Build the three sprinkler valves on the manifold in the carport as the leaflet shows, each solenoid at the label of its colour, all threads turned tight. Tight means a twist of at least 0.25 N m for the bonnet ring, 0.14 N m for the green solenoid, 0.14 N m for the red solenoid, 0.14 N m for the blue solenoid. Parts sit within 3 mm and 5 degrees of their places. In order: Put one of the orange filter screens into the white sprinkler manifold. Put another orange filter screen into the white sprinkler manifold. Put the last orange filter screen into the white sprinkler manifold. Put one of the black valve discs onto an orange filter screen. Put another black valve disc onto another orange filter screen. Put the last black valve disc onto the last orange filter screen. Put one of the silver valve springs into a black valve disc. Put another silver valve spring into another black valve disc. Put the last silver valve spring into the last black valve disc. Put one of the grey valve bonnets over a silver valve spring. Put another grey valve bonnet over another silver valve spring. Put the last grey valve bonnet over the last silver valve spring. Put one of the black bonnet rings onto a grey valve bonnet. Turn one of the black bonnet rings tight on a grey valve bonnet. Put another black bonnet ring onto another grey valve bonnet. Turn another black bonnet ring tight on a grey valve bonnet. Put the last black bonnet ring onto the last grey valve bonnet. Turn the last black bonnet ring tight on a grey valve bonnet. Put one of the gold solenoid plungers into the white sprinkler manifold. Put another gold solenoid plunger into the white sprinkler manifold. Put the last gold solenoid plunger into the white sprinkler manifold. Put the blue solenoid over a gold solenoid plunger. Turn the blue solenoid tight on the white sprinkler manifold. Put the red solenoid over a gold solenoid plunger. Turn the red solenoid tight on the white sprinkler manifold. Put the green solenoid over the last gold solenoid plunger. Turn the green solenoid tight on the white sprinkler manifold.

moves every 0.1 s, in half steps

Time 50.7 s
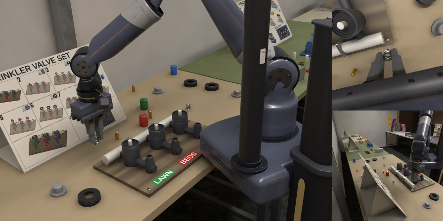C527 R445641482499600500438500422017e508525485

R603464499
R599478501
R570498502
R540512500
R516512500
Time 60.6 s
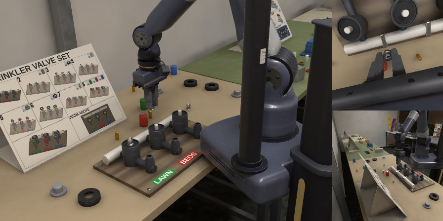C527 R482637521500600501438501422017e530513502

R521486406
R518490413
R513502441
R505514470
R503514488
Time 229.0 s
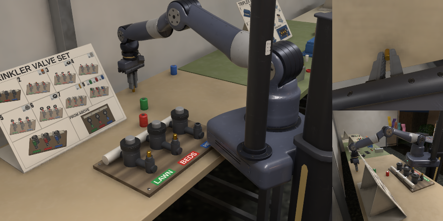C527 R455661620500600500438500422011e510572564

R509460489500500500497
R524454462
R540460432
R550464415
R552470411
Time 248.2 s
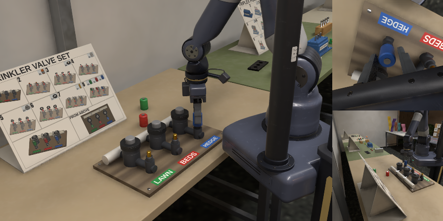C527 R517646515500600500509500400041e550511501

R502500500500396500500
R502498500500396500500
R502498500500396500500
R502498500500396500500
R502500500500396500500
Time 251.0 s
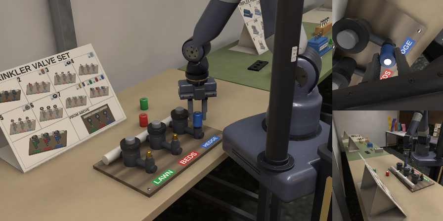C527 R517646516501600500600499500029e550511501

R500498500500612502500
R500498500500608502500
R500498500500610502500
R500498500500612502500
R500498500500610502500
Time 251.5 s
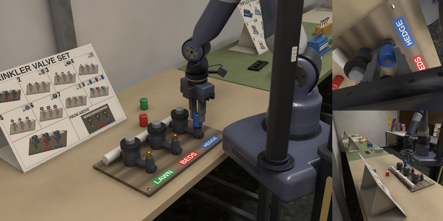C527 R517646516501600500550499413029e550511501

R500498500500610502500
R500498500502610502500
R500498500502612502500
R500498500500610502500
R500498500500610502500
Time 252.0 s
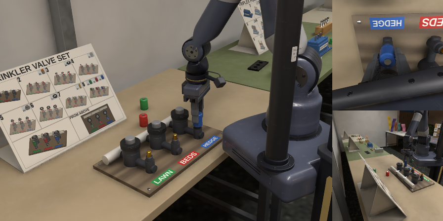C527 R517646516501600500450500414029e550511501

R500498500502610502500
R500498500500612502500
R500498500500612502500
R500498500500612500500
R500498500500610502500
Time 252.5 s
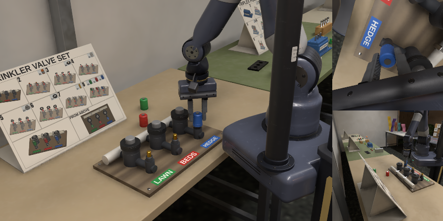C527 R517647516501600500400501501029e550511501

R500498500500608502500
R500498500500612502500
R500498500500612502500
R500498500500610502500
R500498500500610502500
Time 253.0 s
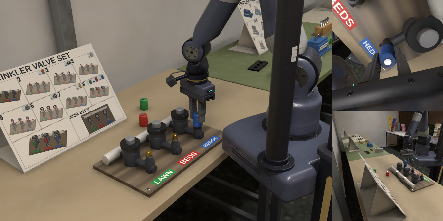C527 R517647516501600500450500587029e550511501

R500498500500608502500
R500498500500604502500
R500498500500570502500
hold
hold
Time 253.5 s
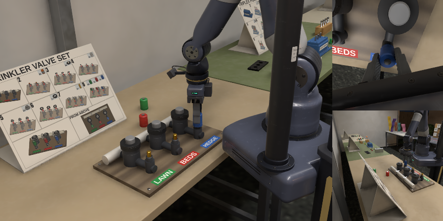C527 R517647516500600500519500598029e550511502

hold
R500498500502500500510
R500498500502500500508
R500498500500500502500
hold
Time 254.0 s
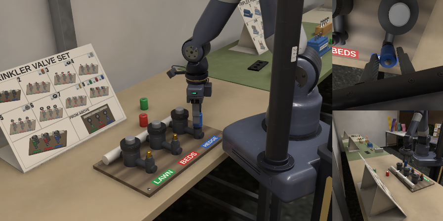C527 R517646516500600500520500598037e550511501

R504500500500482500500
R502500500500440500500
R502498498500406500500
R502498500500392500500
R502500500500390500500
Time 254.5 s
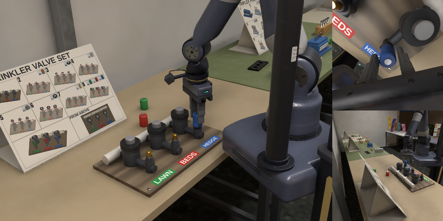C527 R517646516500600500451500587037e550511501

R502500500500390500500
R502500500500390500500
R502498500500390500500
R502498500500388500500
R502500500500390500500
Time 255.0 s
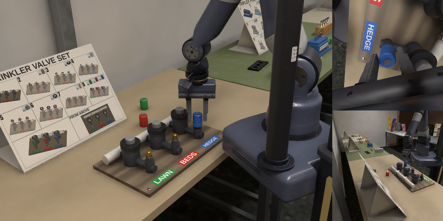C527 R517646516500600500400500501037e550511501

R502500500500392500500
R502500500500388500500
R502498500502390500500
R502498500502390500500
R502500500500390500500
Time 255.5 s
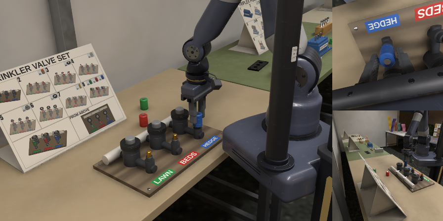C527 R517646516500600500449500414037e550511501

R502500500500390500500
R500500500500390500500
R502498500500390498500
R502498500500390498500
R502500500500392500500
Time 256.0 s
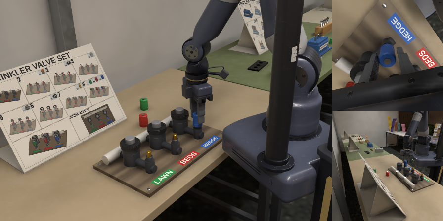C527 R517646515500600500548500413037e550511501

R500500500500390502500
R502500500500390500500
R502498500502408500500
R502498500502450500500
R502498500500486500500
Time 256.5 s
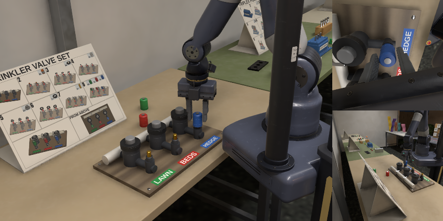C527 R517646515500600500595500468037e550511501

R502500500
R502500500500500500484
hold
hold
hold
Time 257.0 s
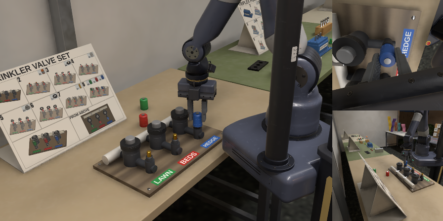C527 R517646515500600500595500469030e550511501

R500500500500518500500
R500500500500560500500
R502500500500594502500
R502500500500608502500
R502500500500612502500
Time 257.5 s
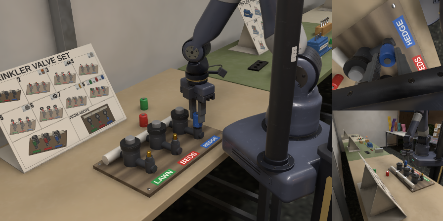C527 R517647516500600500551500414030e550511501

R502500500500608500500
R502500500500610500500
R502500500500610502500
R502500500500610502500
R502500500500610502500
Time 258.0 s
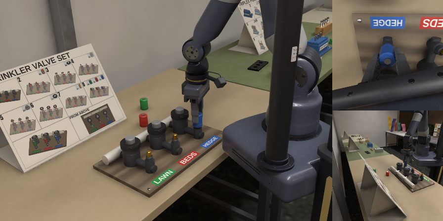C527 R517647516500600500451500413030e550511501

R502500498500612500500
R502500498500610500500
R502500498498610502500
R500500498498612502500
R500500498500612502500
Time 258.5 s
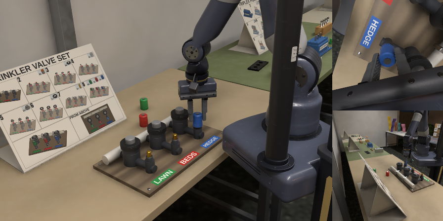C527 R517647516501600500400501498030e550511501

R500498498500608502500
R500498498500610502500
R500498498500612502500
R500498498500612502500
R500498498500610502500
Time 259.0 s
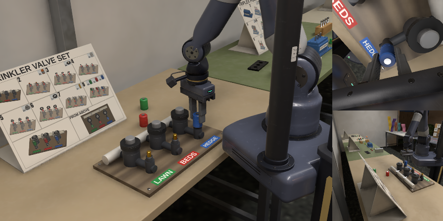C527 R517647516501600500448500585030e550511501

R498498498500610502500
R498498500500610502500
R498498500500592502500
R498498500502552502500
hold
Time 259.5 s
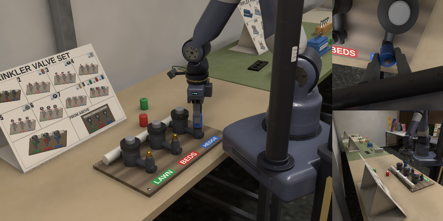C527 R517647516501600500520500598030e549511502

hold
R502500500500500500500
hold
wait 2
R500500500500500500510
R500500500500500500508
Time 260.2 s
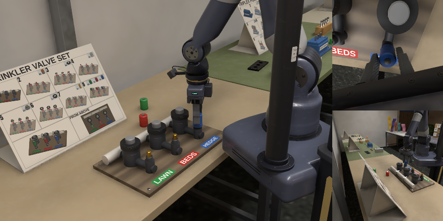C527 R517647516501600500520500598038e549511502

R502498500500498500500
R502498500500470502500
R500498500500426502500
R500498500502400500500
R500500500502392500500
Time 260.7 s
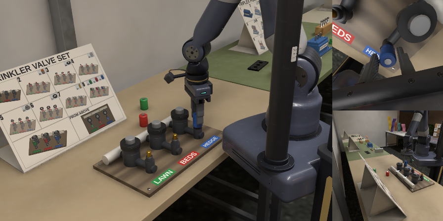C527 R517647516500600500464500593038e550511501

R502500500500390500500
R502500500500388500500
R502498500500390500500
R502498500500390500500
R502500500500390500500
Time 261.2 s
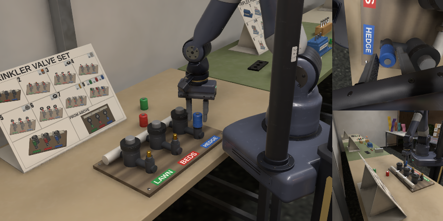C527 R517647516500600500401500515038e550511501

R502500500500390498500
R502500500500390498500
R500498500500388500500
R502498500500390500500
R502500500500390500500
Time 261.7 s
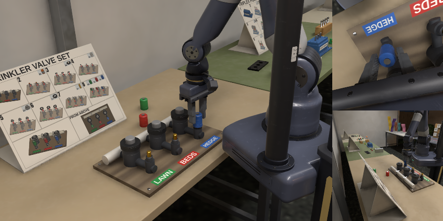C527 R517647515500600500437500422038e550511501

R502500500500390500500
R502500500500390500500
R502498500500390500500
R502498500500392500500
R502500502502390500500
